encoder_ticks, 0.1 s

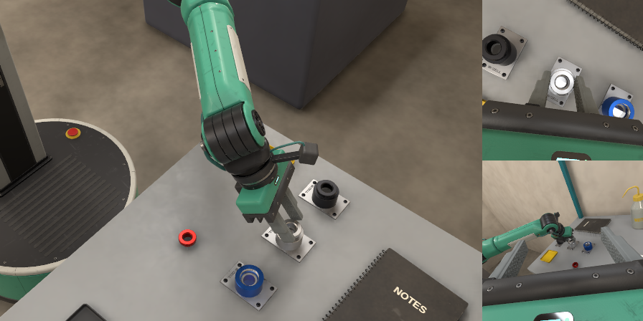R joints 18 40 17 123 -95 60 -5, 569 -324 318, 74 67 -7, 64 -73 -22, 110. L joints 77 -4 -78 39 -135 74 65, 849 -1 47, 48 16 -86, 31 -95 -1, 35. Torso joints 624. Camera 1087 -478 845, -37 51 -77, 78 62 4
2248,2501,2238,3453,965,2736,1988,110,2926,2000,1159,2491,509,2888,2782,35,624

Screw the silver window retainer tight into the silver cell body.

2248,2501,2239,3452,965,2736,1987,110,2914,2062,1168,2571,562,2824,2591,30,624
